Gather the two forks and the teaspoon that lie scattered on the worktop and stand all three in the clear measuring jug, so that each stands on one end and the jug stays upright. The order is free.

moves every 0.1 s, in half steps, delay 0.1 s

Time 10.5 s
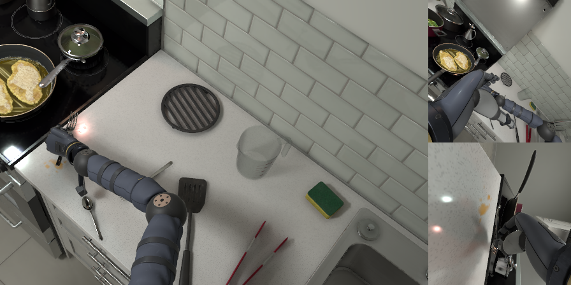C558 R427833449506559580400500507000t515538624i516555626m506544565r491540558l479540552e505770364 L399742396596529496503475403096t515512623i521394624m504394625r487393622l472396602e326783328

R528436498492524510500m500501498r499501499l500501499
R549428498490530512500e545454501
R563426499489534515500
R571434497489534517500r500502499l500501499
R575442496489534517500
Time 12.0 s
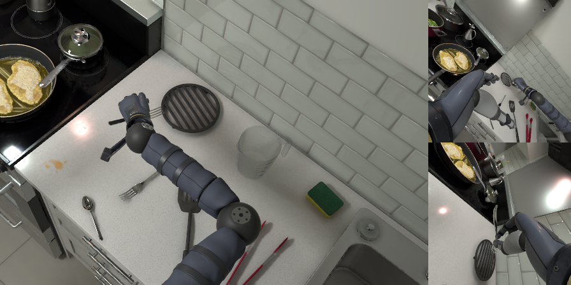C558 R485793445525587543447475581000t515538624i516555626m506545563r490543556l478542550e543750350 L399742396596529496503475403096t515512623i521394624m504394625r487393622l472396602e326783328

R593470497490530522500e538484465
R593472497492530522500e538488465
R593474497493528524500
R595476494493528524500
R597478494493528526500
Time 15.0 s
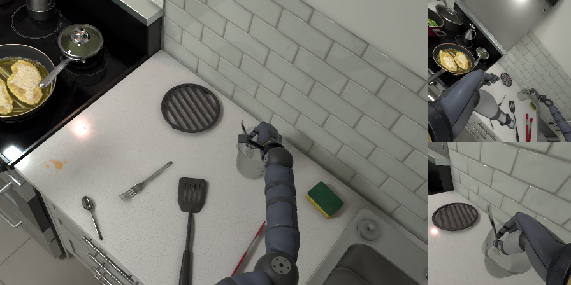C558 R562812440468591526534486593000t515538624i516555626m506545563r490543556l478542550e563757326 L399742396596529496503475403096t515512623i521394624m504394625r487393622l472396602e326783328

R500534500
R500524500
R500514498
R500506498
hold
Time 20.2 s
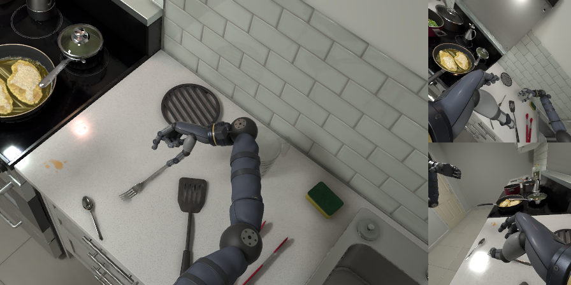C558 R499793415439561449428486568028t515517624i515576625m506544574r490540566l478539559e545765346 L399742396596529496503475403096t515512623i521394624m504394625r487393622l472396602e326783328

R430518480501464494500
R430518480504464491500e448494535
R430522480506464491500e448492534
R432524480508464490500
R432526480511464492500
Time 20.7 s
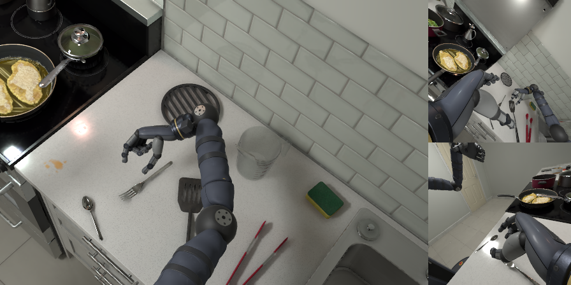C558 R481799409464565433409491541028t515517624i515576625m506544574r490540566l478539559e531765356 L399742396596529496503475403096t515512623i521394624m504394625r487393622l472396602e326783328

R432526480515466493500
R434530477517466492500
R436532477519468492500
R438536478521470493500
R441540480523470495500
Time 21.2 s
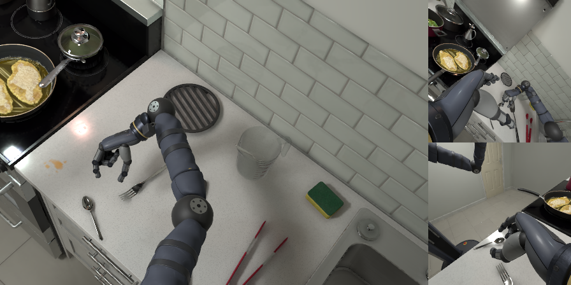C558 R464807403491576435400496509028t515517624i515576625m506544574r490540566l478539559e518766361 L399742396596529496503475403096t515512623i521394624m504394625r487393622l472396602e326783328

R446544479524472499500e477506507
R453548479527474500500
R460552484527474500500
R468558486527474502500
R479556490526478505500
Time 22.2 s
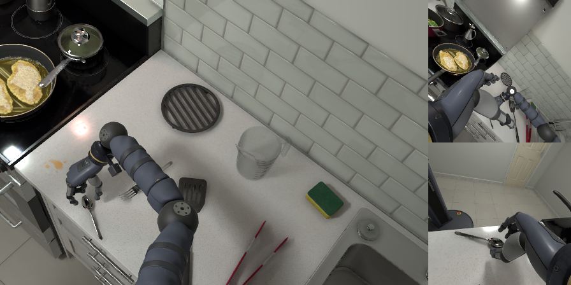C558 R449834398510595470405500469028t515517624i515576625m506544574r490540566l478539559e511775361 L399742396596529496503475403096t515512623i521394624m504394625r487393622l472396602e326783328

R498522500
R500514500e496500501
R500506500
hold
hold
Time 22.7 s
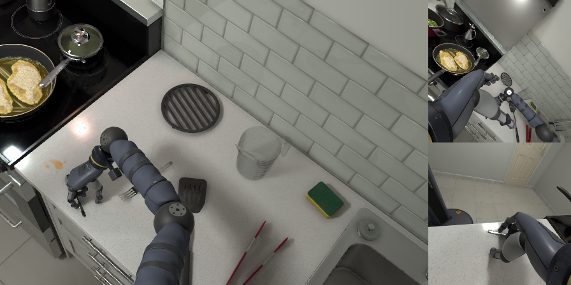C558 R449839398510595470405500469028t515518624i515576625m506544574r490540566l478539559e509776361 L399742396596529496503475403096t515512623i521394624m504394625r487393622l472396602e326783328

Rt500499500
hold
R502492500
R502476500
R496464503502500502500
R490464510504502501500
R480470521507504503500
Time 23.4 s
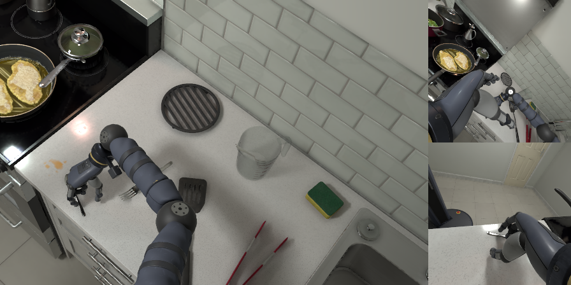C558 R448835398510595471405500469028t515517624i515576625m506544574r490540566l478539559e511775361 L399742396596529496503475403096t515512623i521394624m504394625r487393622l472396602e326783328

R470478533509506502500
R465490538511506504500
R464496540513508503500
R464500540513508503500
R467504538511506504500
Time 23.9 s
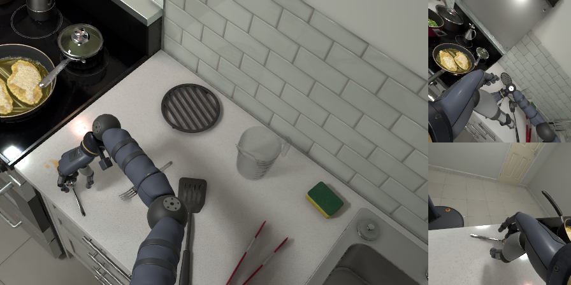C558 R441830407506597479403500474028t515517624i515576625m506544574r490540566l478539559e504772363 L399742396596529496503475403096t515512623i521394624m504394625r487393622l472396602e326783328

R474512530509504502500
R480520523508504500500
R487524515506504501500
R495524505
R500524502
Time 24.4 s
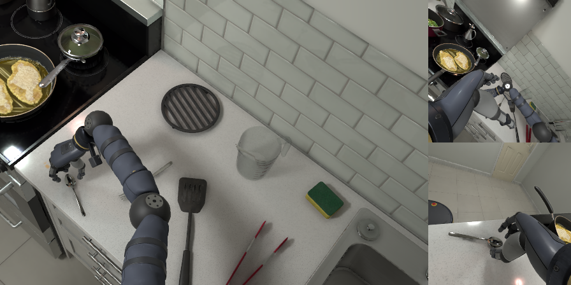C558 R434834414503599486402500479028t515517624i515576625m506544574r490540566l478539559e495773364 L399742396596529496503475403096t515512623i521394624m504394625r487393622l472396602e326783328

R500524500
R500518498
R500508498
R502502500
hold
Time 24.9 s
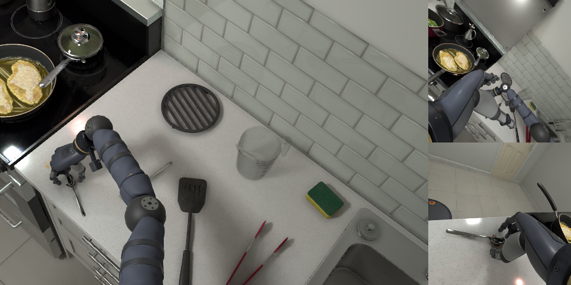C558 R434839414503599486402500479028t515517624i515576625m506544574r490540566l478539559e493775363 L399742396596529496503475403096t515512623i521394624m504394625r487393622l472396602e326783328

hold
hold
R498500502t500504500i500496500
Rt500505500
Ri500496500
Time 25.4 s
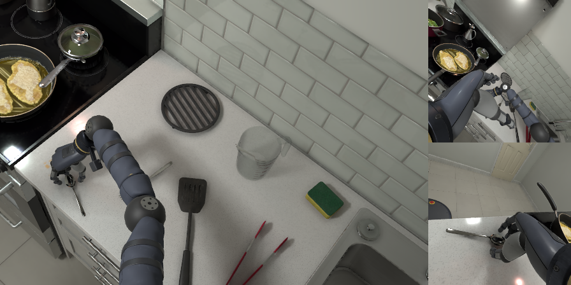C558 R434839415503599486402500479026t515518624i515574625m506544574r490540566l478539559e492775363 L399742396596529496503475403096t515512623i521394624m504394625r487393622l472396602e326783328

R500500500t500505500i500496500
Rt500504500i500496500
Rt500504500i500496500
Rt500505500i500496500
Rt500505500i500496500
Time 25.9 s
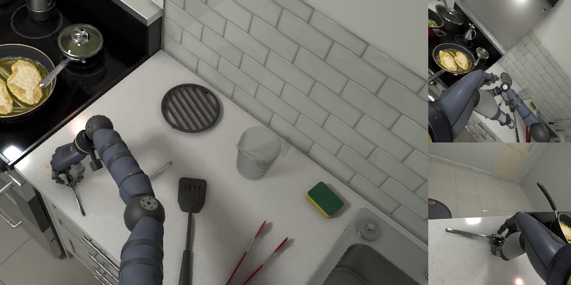C558 R434839415503599486402500479018t515524625i515569625m507544574r490540566l478539559e492775363 L399742396596529496503475403096t515512623i521394624m504394625r487393622l472396602e326783328

Rt500505500i500496500
Rt500505499i500496499
R500502500t500512497i501489497m500500498r500500498l500500498
Rt501519494i502482494m500500497r500500497l501500497
Rt501520494i503482494m500500497
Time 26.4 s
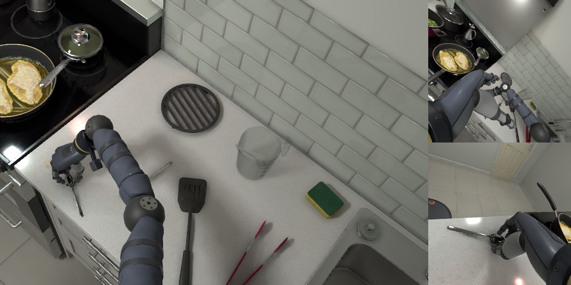C558 R434839415503599486402500479014t516527625i515566625m507544573r490540565l478539558e492775363 L399742396596529496503475403096t515512623i521394624m504394625r487393622l472396602e326783328

Rt501521494i503480494m500500497r500500497l501501497
R500500500t501520494m500500497r500500497
R500494500m500500497l501501498
R500488500m500500497r500500497l500500498
R500476500e511484506
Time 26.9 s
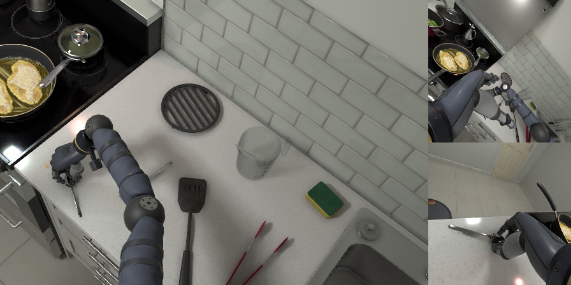C558 R434838415503599486402500479013t515527624i515566625m507544568r490540560l479540555e492775363 L399742396596529496503475403096t515512623i521394624m504394625r487393622l472396602e326783328

R502466498498500500500m500500497r500501497l500500498e516480507
R504462491492502500500
R507464484484506501500m500500497l500501498
R519456482475510505500m500501498r499501499
R531448483467512509500
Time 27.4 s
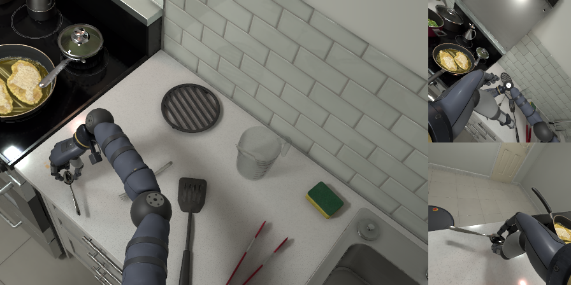C558 R435829412502598478402498482013t515527624i515566625m507544564r491541557l479541552e496771364 L399742396596529496503475403096t515512623i521394624m504394625r487393622l472396602e326783328

R540444487468512515500
R547448492471514518500m500500499r500501499l500501500
R554452495474516524500
R558454496479516527500
R561456497484518530500e571510479
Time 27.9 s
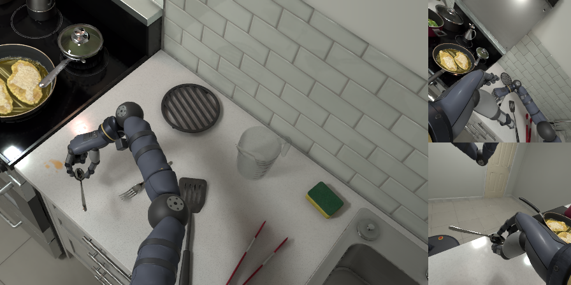C558 R446815409482587455402478497013t515527624i515566625m507545563r490542556l478542551e506771363 L399742396596529496503475403096t515512623i521394624m504394625r487393622l472396602e326783328

R563458499490520531500
R564462501496520531500
R566464500501520533500
R566466502505520532500
R566466502510522529500
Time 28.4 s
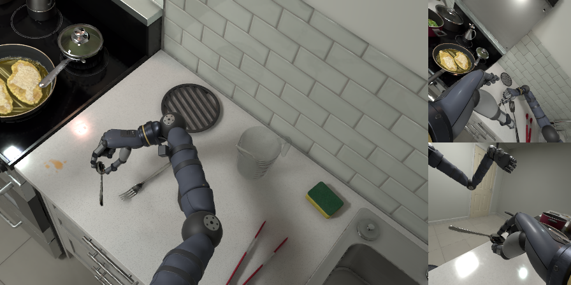C558 R462804409450575457414452515013t515527624i515566625m507545562r490542556l478542551e525775355 L399742396596529496503475403096t515512623i521394624m504394625r487393622l472396602e326783328

R564468505514522526500
R566468504518522525500
R566470504521522522500
R564472505523524520500e542524448
R564472505524524515500e534526450
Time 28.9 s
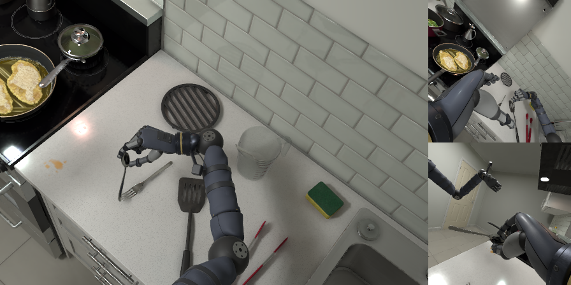C558 R479795412428566482431431522013t515527624i515566625m507545562r490542556l478542551e541780343 L399742396596529496503475403096t515512623i521394624m504394625r487393622l472396602e326783328

R564474505527524513500e533520452
R565474507528524508500e527518455
R565476507528524506500e524518458
R563476509528524504500e521514463
R563476509529524502500e515516466
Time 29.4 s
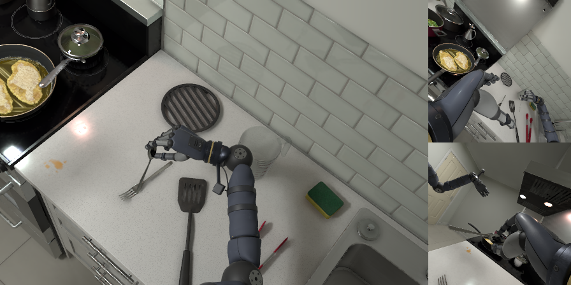C558 R498787415421559518443419516013t515527624i515566625m507545562r490542556l478542551e551786328 L399742396596529496503475403096t515512623i521394624m504394625r487393622l472396602e326783328

R564478511528524498500
R562480511528524496500
R562480511527526492500
R562480511527526490500
R562480513524524487500
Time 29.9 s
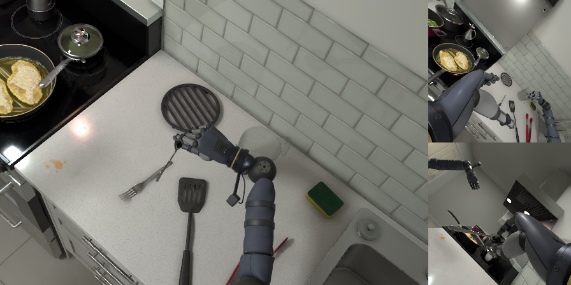C558 R513782419431554547442419509013t515527624i515566625m507545562r490542556l478542551e554787321 L399742396596529496503475403096t515512623i521394624m504394625r487393622l472396602e326783328

R561482516523524485500e520486477
R561482516521526481500
R561482516520526479500
R561484518518526478500
R559486520513526477500
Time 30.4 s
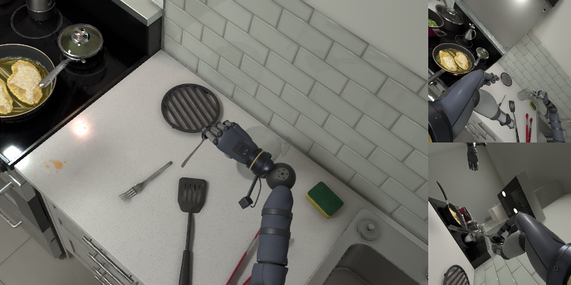C558 R531777424453552572432427508013t515527624i515566625m507545562r490542556l478542551e559784315 L399742396596529496503475403096t515512623i521394624m504394625r487393622l472396602e326783328

R559486520511526473500
R559486520508526472500
R560488522504526472500e519466492
R558488524500526473500e518462496
R559490526496526472500e515460503
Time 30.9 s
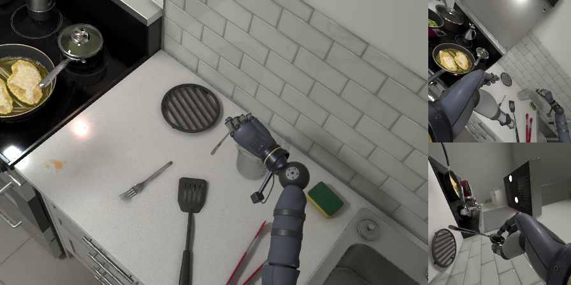C558 R548774430485554583419445521013t515527624i515566625m507545562r490542556l478542551e564778312 L399742396596529496503475403096t515512623i521394624m504394625r487393622l472396602e326783328

R559492528494526471500e510462510
R560494530490524473500e506462517
R558496531486524474500e500468527
R556496531482524475500e494470538
R550498532481524477500e489472543
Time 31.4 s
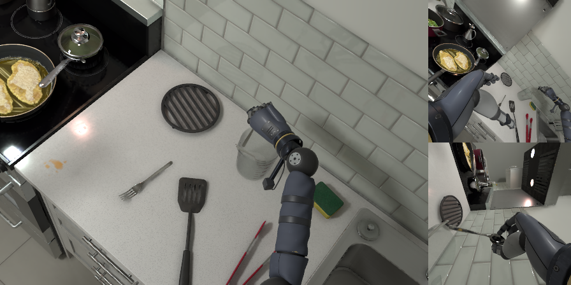C558 R565772438518561578415469543013t515527624i515566625m507545562r490542556l478542551e565769316 L399742396596529496503475403096t515512623i521394624m504394625r487393622l472396602e326783328

R536500527482520483500e488476539
R523500520485514489500
R510500508491508496500
R502498502
hold
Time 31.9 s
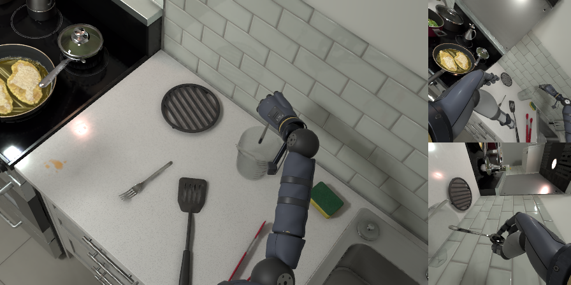C558 R573773443534567566420484557013t515527624i515566625m507545562r490542556l478542551e563763325 L399742396596529496503475403096t515512623i521394624m504394625r487393622l472396602e326783328

hold
R499526504507492496500
R500552510515484495500
R501576514521476493500 L500500500
R502584512525472495500
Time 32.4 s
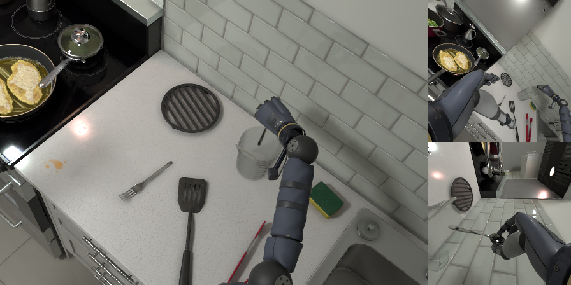C558 R573779445530561573415483550013t515527624i515566625m507545562r490542556l478542551e562767325 L399742396596529496503475403096t515512623i521394624m504394625r487393622l472396602e327783328

R499592504525472495500
R497592496525474493500
R497586495517482494500
R497576496
R498560498
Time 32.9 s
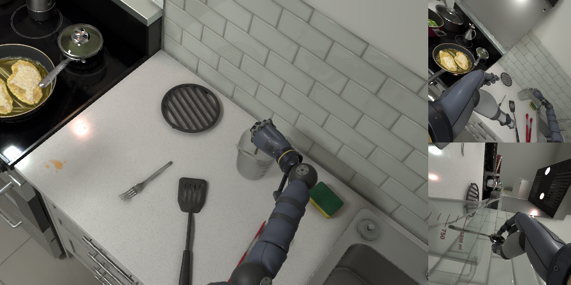C558 R572802446515545588406479527013t515527624i515566625m507545562r490542556l478542551e554781328 L399742396596529496503475403096t515512623i521394624m504394625r487393622l472396602e326783328

R500546500
R500532500
R500520500
R500510500
Rt500517495i503483495r500501499
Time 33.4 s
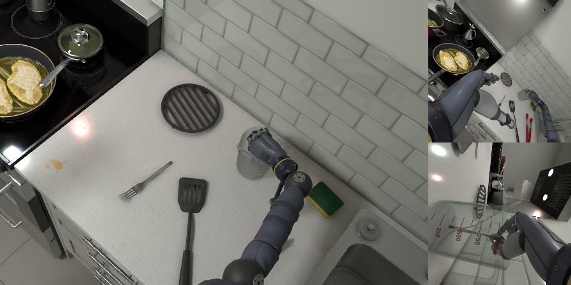C558 R572812446515545588406479527013t515527624i515566625m507545562r490542556l478542551e550784331 L399742396596529496503475403096t515512623i521394624m504394625r487393622l472396602e326783328

Rt500515496i503485496
Rt500517495i503483495
Rt501514496i502486496
Rt501505499i500495499
Rt501499500i500501500
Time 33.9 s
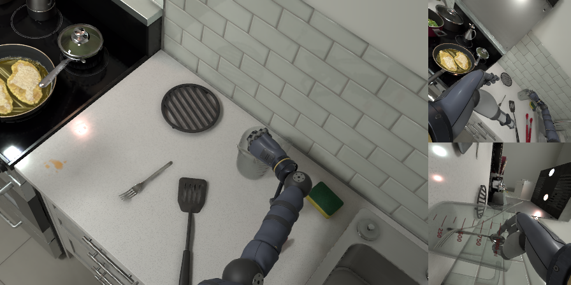C558 R572812446515545588406479527014t514527624i515566625m507545562r490543556l478542551e550784331 L399742396596529496503475403096t515512623i521394624m504394625r487393622l472396602e326783328

Rt501498500i500502500
Rt501497500i500504500
Rt500497500i499504500
Ri499505500
hold
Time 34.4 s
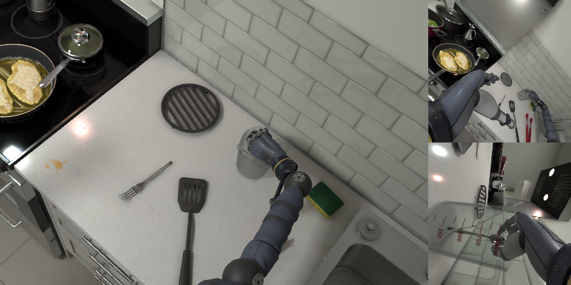C558 R572812446515545588406479527018t514523624i515568625m507545562r490543556l478542551e550784331 L399742396596529496503475403096t515512623i521394624m504394625r487393622l472396602e326783328

Rt500498500i500505501
Ri500505501
Ri500506501
hold
Rt501498500
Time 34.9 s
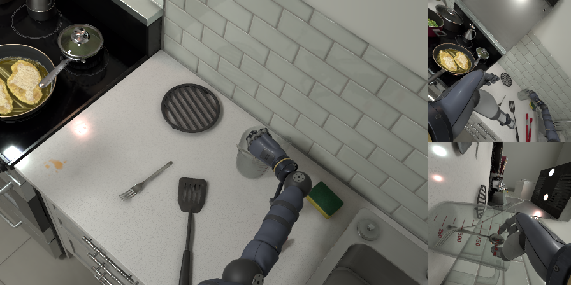C558 R572812446515545588406479527020t514523624i515569625m507545562r490543556l478542551e550784331 L399742396596529496503475403096t515512623i521394624m504394625r487393622l472396602e326783328

Ri500506501
R502498498i499506501
R501490496
R501480494i499506501
R498464490502500500500e521494475
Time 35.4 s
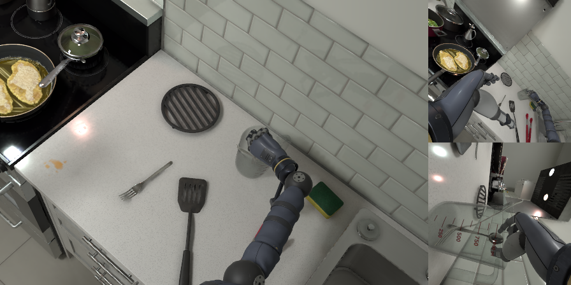C558 R572810445516545588406479527024t515521624i515575626m507545562r490543556l478542551e551784329 L399742396596529496503475403096t515512623i521394624m504394625r487393622l472396602e326783328

R497454484t500501500i500497500
R496446482i501495499m500499505r500500503l501498502
R492442481498498500500m500499506r500499504l500499503
R484442483491494498500m499501507r500498507l501498506
R465450481483490495500m499500506r500499504l500500504
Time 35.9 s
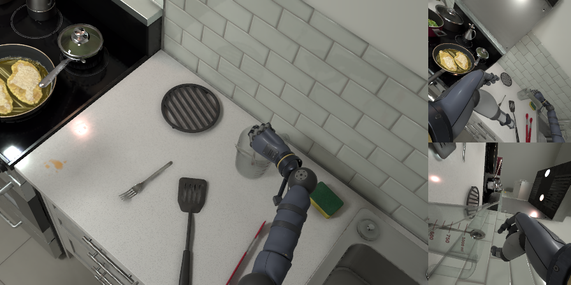C558 R571798441515546587406480527021t515522624i515571625m507544567r490542559l478540553e557782323 L399742396596529496503475403096t515512623i521394624m504394625r487393622l472396602e326783328

R438458476474486493500m500500505l500500502
R416472471470486492500m500500502r500500502l500500502
R407486468467486489500m500500502e519460492
R404498471467490487500r500500502
R404506473468492484500r500500502l500500501
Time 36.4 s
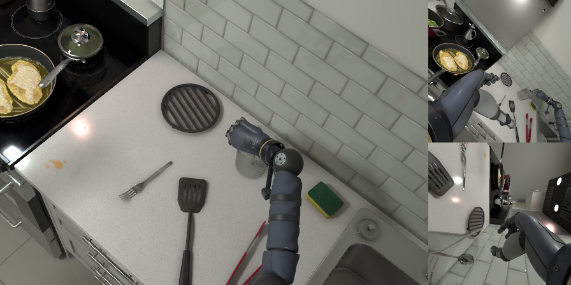C558 R551791434511566574402495519021t515522624i516571625m506544573r490541564l478540558e563772319 L399742396596529496503475403096t515512623i521394624m504394625r487393622l472396602e326783328

R403514476472496481500m500500501
R403520476473502477500r500499501
R401526476479510476500r500499501
R401530476489518476500l501499501
R403534476499524478500
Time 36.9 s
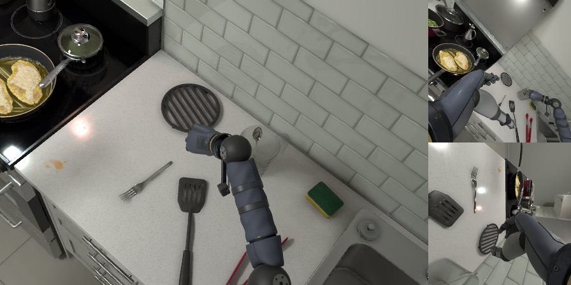C558 R523797426530577556405521522021t515522624i516571625m506544574r490540566l478539559e561770325 L399742396596529496503475403096t515512623i521394624m504394625r487393622l472396602e326783328

R405540475509528484500
R409546476515530493500
R413550477520530500500
R418554479523530503500
R422562480526528505500
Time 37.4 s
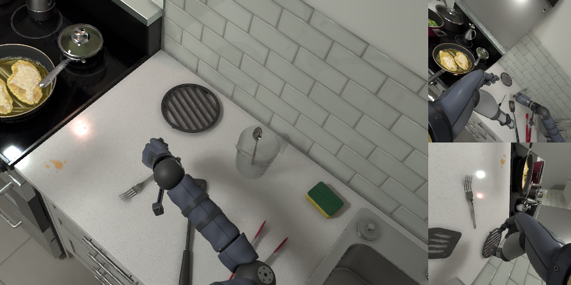C558 R502808420548568555415523547021t515522624i516571625m506544574r490540566l479539560e556778328 L399742396596529496503475403096t515512623i521394624m504394625r487393622l472396602e326783328

R429568482526526507500
R442574486526526509500
R459574490522524510500
R478568494518518508500
R493558497513512505500
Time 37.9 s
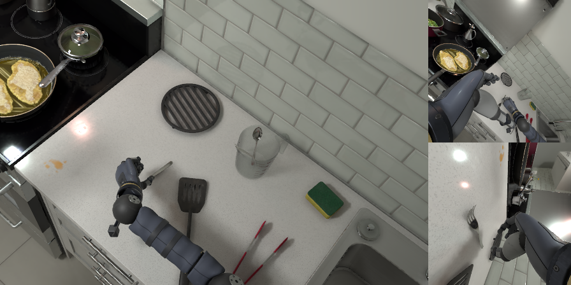C558 R487826416556561556427505568021t515522624i516571625m506544574r490540566l479539560e543798326 L399742396596529496503475403096t515512623i521394624m504394625r487393622l472396602e326783328

R500550498
R502540500
R500530500
R500522500
R500514500
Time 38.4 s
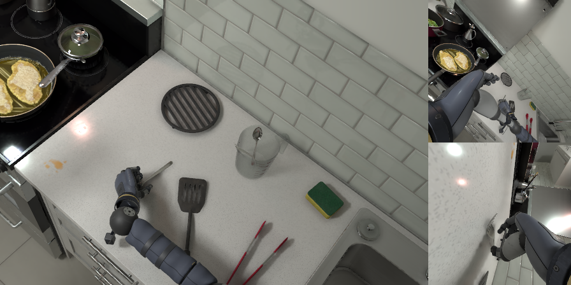C558 R487838416558559557430501571021t515522624i516571625m506544574r490540566l479539560e538805322 L399742396596529496503475403096t515512623i521394624m504394625r487393622l472396602e326783328

R500508500
hold
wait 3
Rt500503500i499498500
R500498502t500505500i499496500
Rt500505500
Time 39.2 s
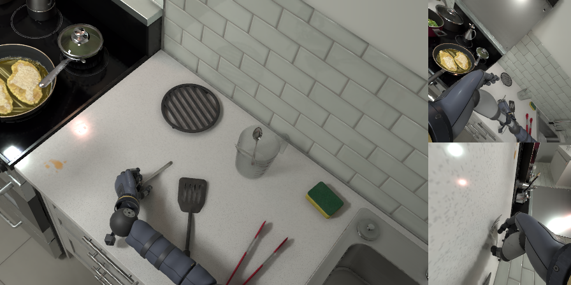C558 R487839416558559557430501571019t515523624i515571625m506544574r490540566l479539560e538805322 L399742396596529496503475403096t515512623i521394624m504394625r487393622l472396602e326783328

Rt500505500i500495500
Rt500504500i500495500
Rt500504500i500495500
Rt500504500i501495500
Rt500504500i501495500
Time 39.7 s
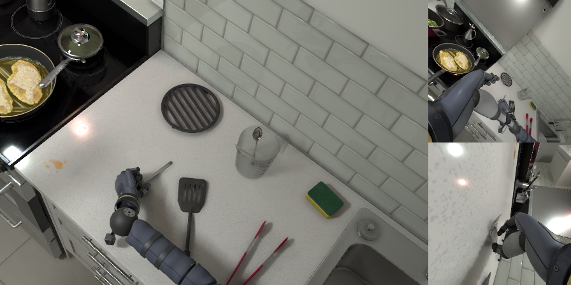C558 R487839416558559557430501571009t515530624i515564625m506544574r490540566l479539560e538805322 L399742396596529496503475403096t515512623i521394624m504394625r487393622l472396602e326783328

Rt500504500i501495500
Rt500504500i500495500
Rt500504500i500495500
Rt499504500i500495500
Rt500505500i501495500
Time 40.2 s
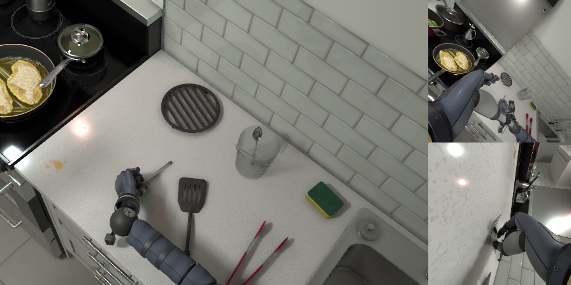C558 R487839416558559557430501571000t515536625i516556626m506544574r490540566l479539560e538805322 L399742396596529496503475403096t515512623i521394624m504394625r487393622l472396602e326783328

Rt500501499i500498499
Rt501505498i501494498m500500499r500500499l500500499
Rt501509496i501491496m500500497r500500497l501500497
Rt501509497
Rm500500497r500500497l501500497
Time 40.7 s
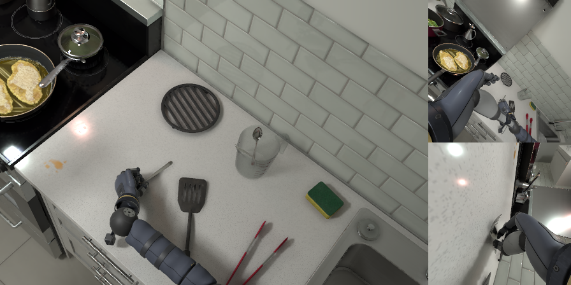C558 R487839416558559557430501571000t515537624i516554625m506544572r490540564l479539558e538805322 L399742396596529496503475403096t515512623i521394624m504394625r487393622l472396602e326783328

Rm500500497r500500497l501500497
Rm500500497
Rm500500497r500500497l500500498
Rm500500497r500500497l500500498
R500494500
R500486500m500500497r500501498l500501498
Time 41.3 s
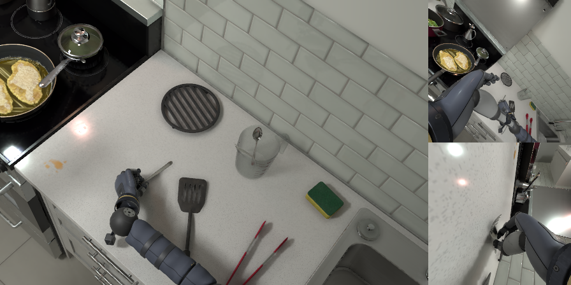C558 R487839416558559557430501571000t515537624i516554625m506544567r491540560l479539554e538805322 L399742396596529496503475403096t515512623i521394624m504394625r487393622l472396602e326783328

R500474500
R500468500502500502500m500500497r499501498
R502462500508500507500e515486501
R504460499511498514500m500501498r499501499l500501499
R510452500517498521500
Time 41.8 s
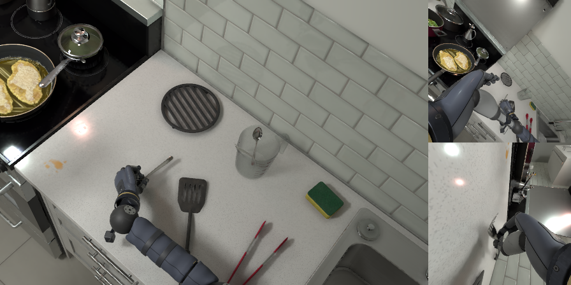C558 R487832416556559558430498571000t515537624i516554625m506544564r490541557l479540552e540803322 L399742396596529496503475403096t515512623i521394624m504394625r487393622l472396602e326783328

R516444501520498526500
R523440503521498530500r500502499l500501500
R528442506519498533500
R532444507517498533500
R535446509513500534500
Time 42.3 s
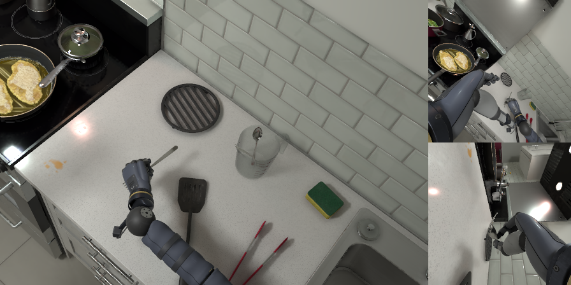C558 R491818417540560569433469567000t515537624i516554625m506545563r490543556l478542551e548799315 L399742396596529496503475403096t515512623i521394624m504394625r487393622l472396602e326783328

R539448510512500536500
R541450510510500537500
R543452511506500538500
R544452513504500536500
R546456515500500537500
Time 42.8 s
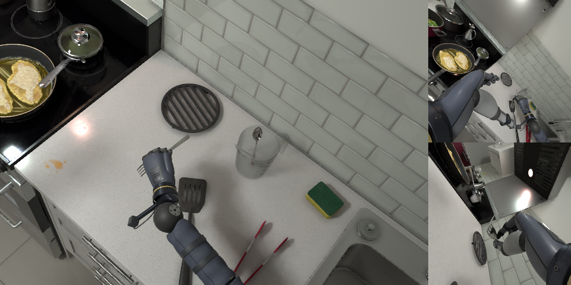C558 R500804420519563575448442563000t515537624i516554625m506545563r490543556l478542551e556794308 L399742396596529496503475403096t515512623i521394624m504394625r487393622l472396602e326783328

R548456514498500537500
R550458514496502538500
R550458514493504536500
R550460516489504535500
R553462517487504535500
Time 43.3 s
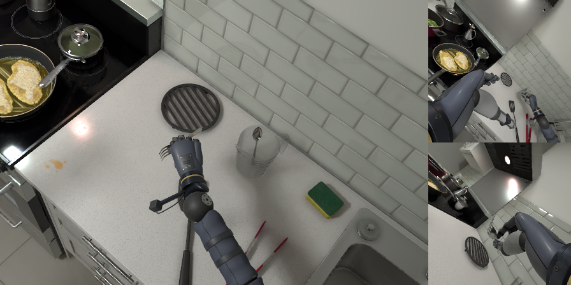C558 R512793424497569573471430565000t515537624i516554625m506545563r490543556l478542551e563785305 L399742396596529496503475403096t515512623i521394624m504394625r487393622l472396602e326783328

R553466517485504534500
R553464517482504532500
R555464519480506531500
R557466519478506529500t502509498i501493498
R557470519475508528500
